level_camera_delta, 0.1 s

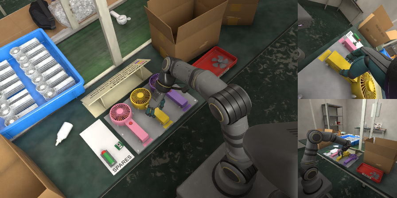R -53 882 530, 0 100 0, -75 0 -66, 28, tips 11 20 104, 19 59 105, 3 60 105. Base. Camera 922, -8 83 56, 100 10 0

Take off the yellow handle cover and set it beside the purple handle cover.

R500498500499499500485t505526491i498482495m501490497 B500500500
